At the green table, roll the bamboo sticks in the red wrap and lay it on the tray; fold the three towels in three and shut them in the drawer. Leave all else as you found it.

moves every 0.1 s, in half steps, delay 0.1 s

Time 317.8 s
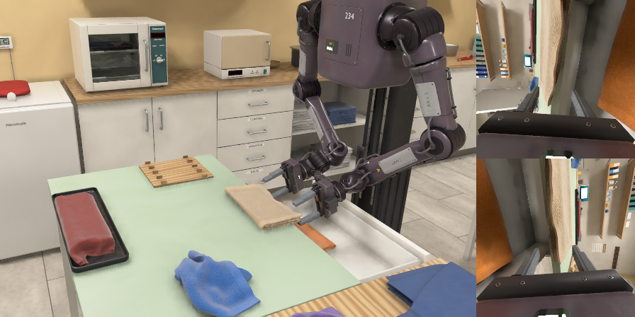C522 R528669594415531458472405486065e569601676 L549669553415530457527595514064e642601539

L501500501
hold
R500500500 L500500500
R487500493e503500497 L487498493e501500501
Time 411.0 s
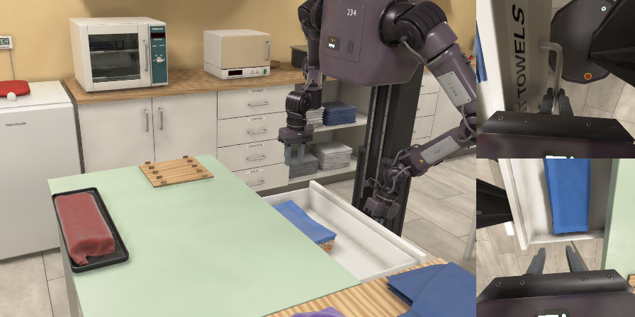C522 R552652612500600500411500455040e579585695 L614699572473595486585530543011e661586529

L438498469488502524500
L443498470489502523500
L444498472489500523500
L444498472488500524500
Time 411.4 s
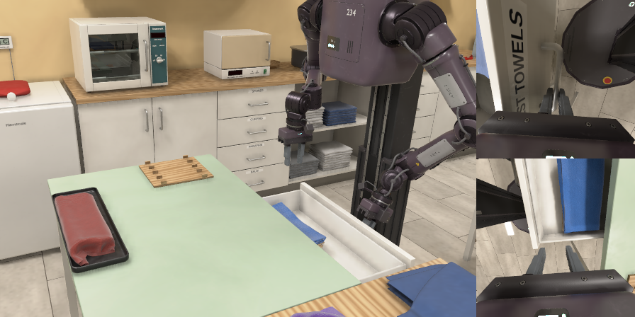C522 R552652612500600500411500455040e579585695 L604699567459589480580545540011e659589530

L444498472489500523500
L446498473491500519500
L446498473491500516500
L444498472491500516500
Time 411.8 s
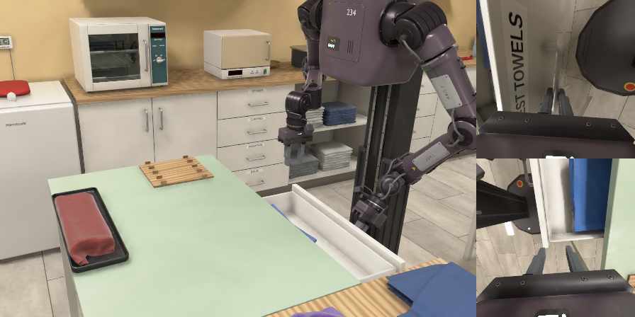C522 R552652612500600500411500455040e579585695 L596699563448581474573558537011e656591533

L444496472493500516500
L447496472493500516500
R499500499 L447496472492500514500
L461496480
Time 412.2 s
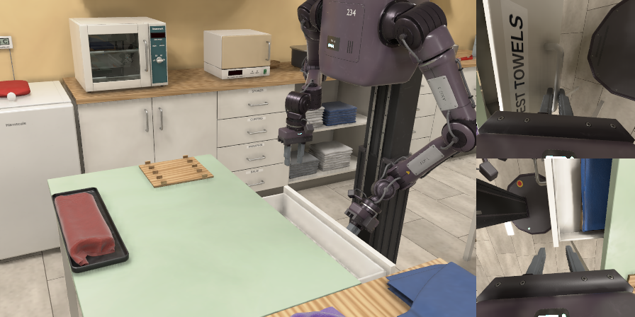C522 R552652612500600500411500455040e579585695 L587699559441575471567566534011e653593534

L477498486497500506500
hold
hold
L467496482495500509500
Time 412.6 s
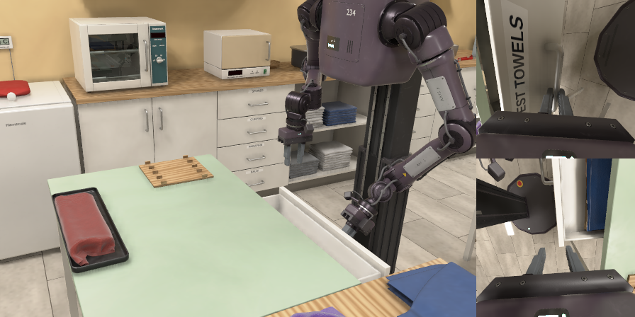C522 R552652612500600500411500455040e579585695 L584699557439573469565568533010e651594534

L447496472492500514500
L434496465492500517500
L435496466493500516500
L435496466492500517500
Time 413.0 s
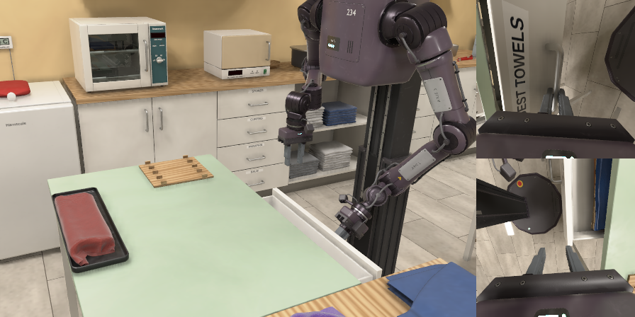C522 R552652612500600500411500455040e579585695 L576698553434567467560574530011e648595535

L434496465492500517500e460516504
L434496465491500516500
L433494464491500516500
L434494465492500517500
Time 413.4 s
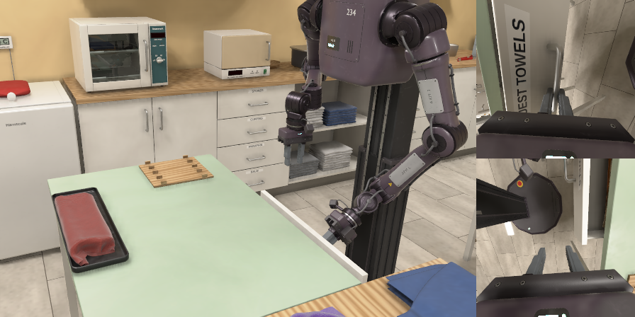C522 R552652612500600500411500455040e579585695 L565698548427558464552581526011e642598537

L435494466492500517500
L447494472493500513500
L458496477495500509500
L464496480495500509500
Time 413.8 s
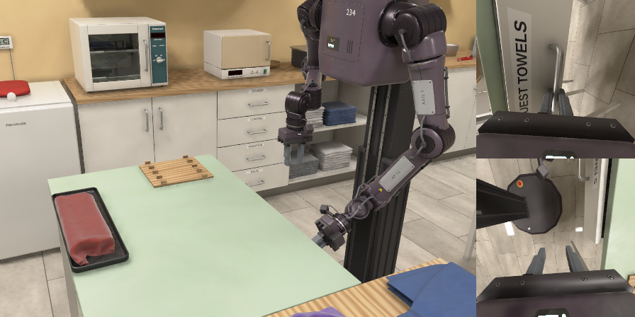C522 R552652612500600500411500455040e579585695 L555698543423551462545586523011e635601539

L464496480
L470496482
L477496486
L481496488
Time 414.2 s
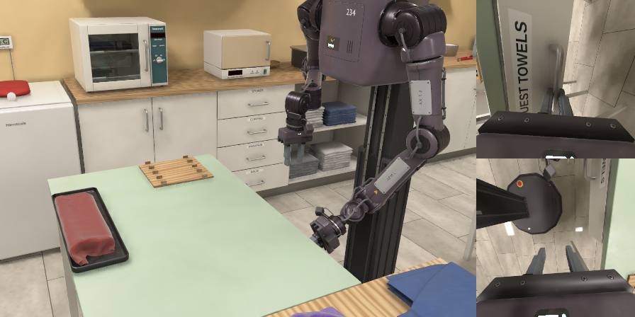C522 R552652612500600500411500455040e579585695 L551698541422549461543587522010e632601540

L481496488
L481496488
L481496488
hold
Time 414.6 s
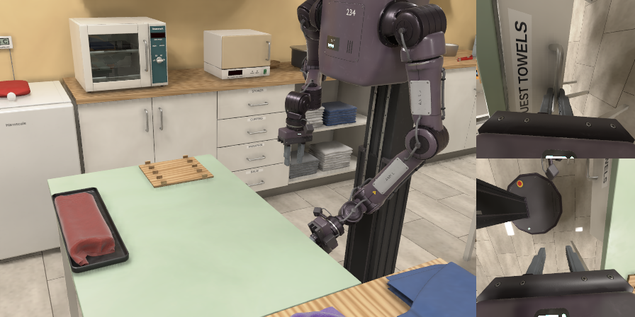C522 R552652612500600500411500455040e579585695 L549698540422548461543587522010e631601539

L487496490
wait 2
L487496490
hold
L486496489
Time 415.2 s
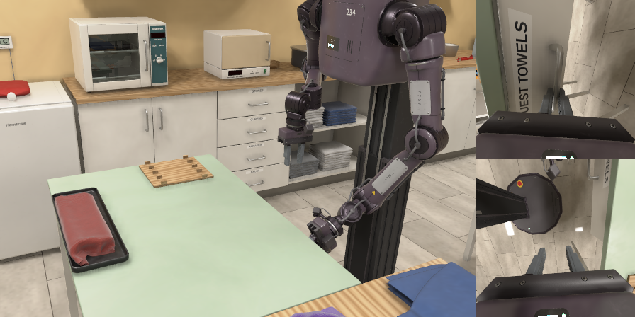C522 R552652612500600500411500455040e579585695 L549698540422548461543587522010e631602539

L484496491
hold
hold
L487496490497500503523
L491496492
